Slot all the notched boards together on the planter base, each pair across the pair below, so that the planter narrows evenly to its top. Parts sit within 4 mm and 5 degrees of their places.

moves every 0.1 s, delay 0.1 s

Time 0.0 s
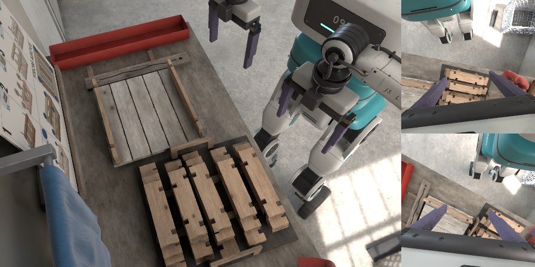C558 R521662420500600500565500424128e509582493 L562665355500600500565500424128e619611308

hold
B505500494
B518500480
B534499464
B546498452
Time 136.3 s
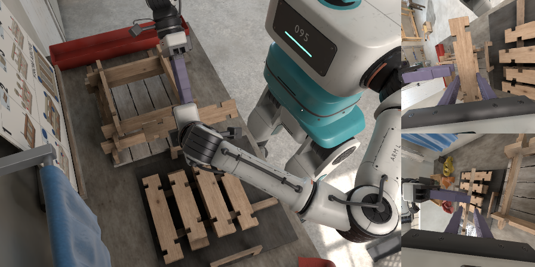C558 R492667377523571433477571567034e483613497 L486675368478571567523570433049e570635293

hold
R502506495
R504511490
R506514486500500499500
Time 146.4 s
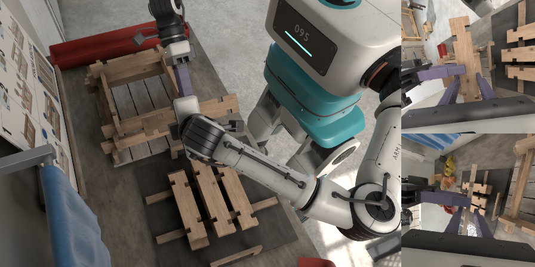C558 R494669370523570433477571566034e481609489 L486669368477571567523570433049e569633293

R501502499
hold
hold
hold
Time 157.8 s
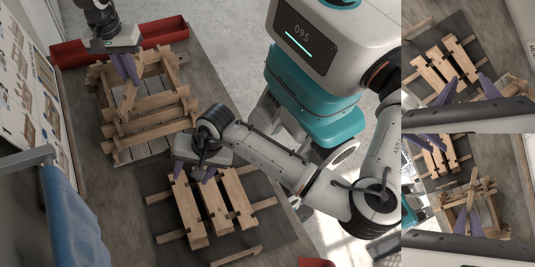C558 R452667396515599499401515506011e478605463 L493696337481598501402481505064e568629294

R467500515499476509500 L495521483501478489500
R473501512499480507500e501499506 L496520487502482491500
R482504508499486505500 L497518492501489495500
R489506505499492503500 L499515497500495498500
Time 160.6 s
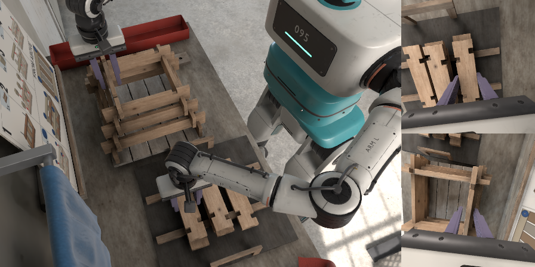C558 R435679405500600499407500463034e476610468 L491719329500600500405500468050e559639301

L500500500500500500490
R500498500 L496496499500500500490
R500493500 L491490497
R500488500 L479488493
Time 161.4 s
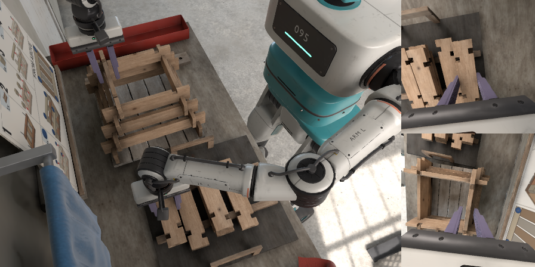C558 R435671405500600499407500463034e477608468 L476717324501600501405502468050e550639311

R500488500 L493515497
R500493500 L498511499499500501513
R500497500
L500501500500500500500
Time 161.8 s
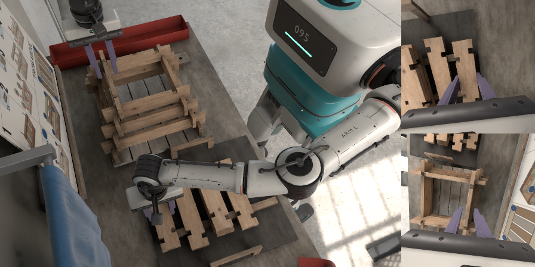C558 R435667405500600499407499463034e477606468 L473722323500600500406500467062e547643316

hold
L501494500
L500482500
L505472504e504481490
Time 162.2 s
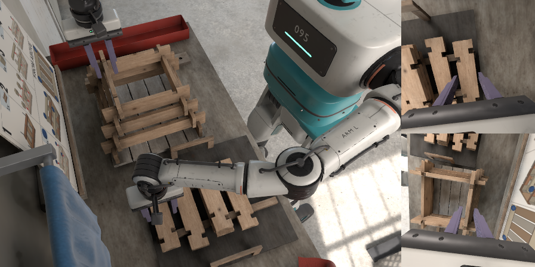C558 R435667405500600499407500463034e477606467 L473719323500600500406500467063e547641315

L514468512e512480482
L524475520e516487478
L532488526e518492478
L531499525
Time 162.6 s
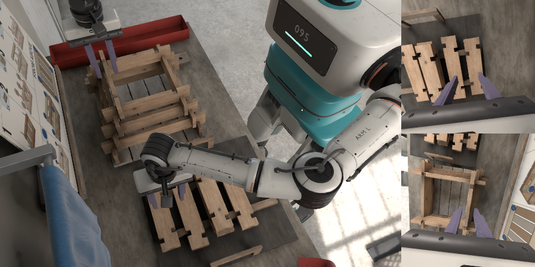C558 R435667405500600499407500463034e477606468 L480709329499600499406499467063e551635309

L521503517501501499500
L512504510501501499500
hold
hold
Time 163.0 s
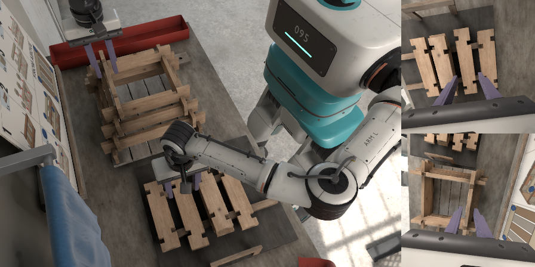C558 R435667405500600499407500463034e477606467 L488710336500600500405499468063e556635304

hold
hold
hold
L500508500
L500516500
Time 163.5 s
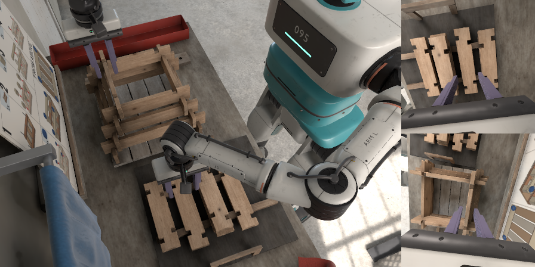C558 R435667405500600499407500463034e477606467 L488710336500600500405500468063e556635304

L500521500
L499521500
L500519499
L500516499500499500460
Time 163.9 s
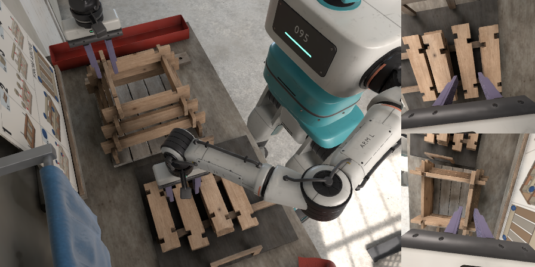C558 R435667405500600499407500463034e477606467 L488718336500600500405500468063e556639305

L500509500500499500460
L500503500500500500460
hold
hold
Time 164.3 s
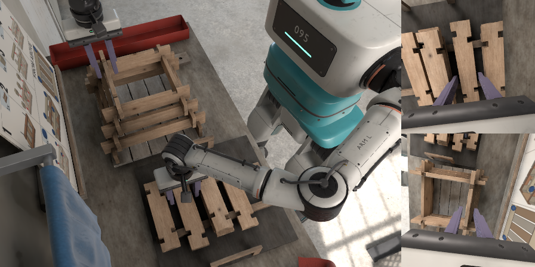C558 R435667405500600499407500463034e477606467 L488723336500600500406500467059e556642305

L500500500500500500460
R501500499500501499500 L500498500500500500490
R506499498501504498500 L500489500500500500490
R511498496501508496500 L500478500500500500490
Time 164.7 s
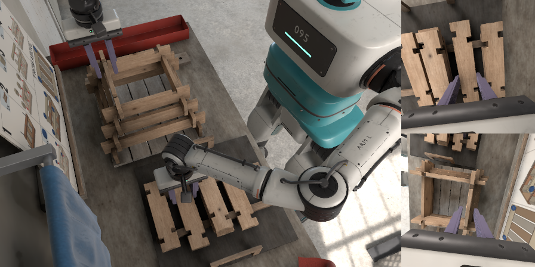C558 R435667405500600499407500464034e477606467 L488722336500600500406500467049e556642305

R518497494502513494500 L500465501e501481497
R523496493502517492500 L501457502499503501500e502476496
R527496490502520490500 L502458507499511505500e508477491
R530495489501522489500 L504466514498519509500
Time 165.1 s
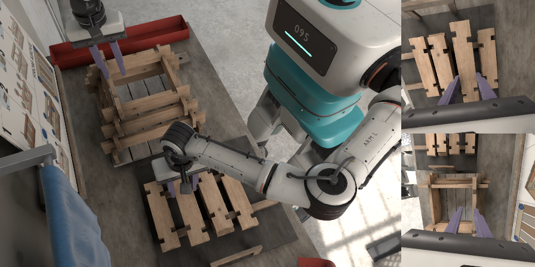C558 R443666402509600501402509482034e478605465 L488708336499600500405499469049e556634303

R531494488500523489500 L505472517498524512500
R530493488499523488500e500498504 L505475519499525512500
R530495487498523488500e500498509 L506477520501525512500
R529495486497523489500 L506478521502526512500
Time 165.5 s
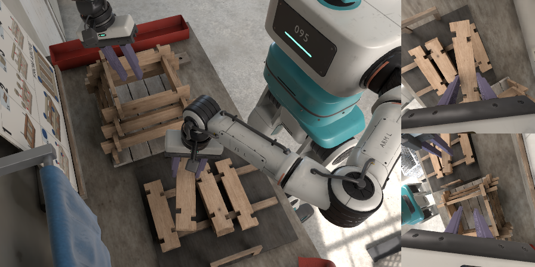C558 R457663396527596494406528519034e478605466 L491694344480598501402480506049e565628296

R530494486496523489500 L506477522503526512500
R529493486495523489500 L506476522505526512500
R528494486494523490500 L507477523506526511500
R528494485493523490500 L508477523507525511500
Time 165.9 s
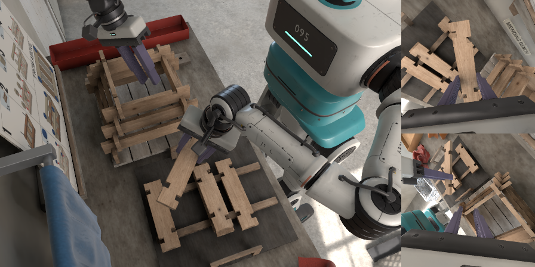C558 R469661391536591479421542544034e478606472 L493685352467593514415464537049e571628292

R527493485492523491500 L508476523508525510500
R526492485492523492500 L509476523509526510500
R525493485491523492500e509500530 L510476524510526509500
R524494485491522493500 L510476523510525508500
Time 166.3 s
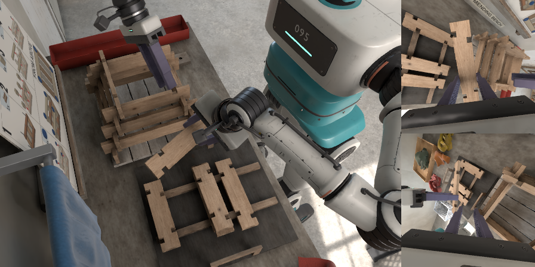C558 R481658384536583457446556562034e480607485 L497675362463584539441446560049e578631288

R521494487492519494500 L509478521510523506500
R517495490493516496500 L509481518509520505500e498506501
R512497493494512497500 L507486513507515504500
R508497495496508498500 L505491508504509502500
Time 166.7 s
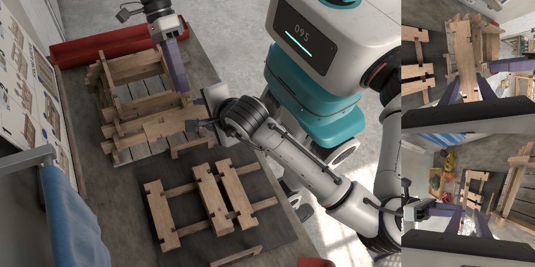C558 R490656379527574438471568567034e484607495 L501665371472574562470432567049e579635288

L502496504502505501500
R501500499
L500500500
hold
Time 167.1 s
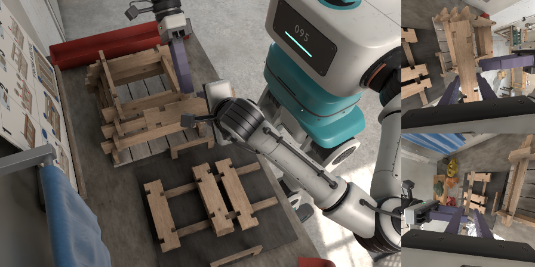C558 R492655377523571433477571567034e485607497 L502663374477570567477429567049e578636289

R501501499
R503509492
R505517485500501500500
R505519482
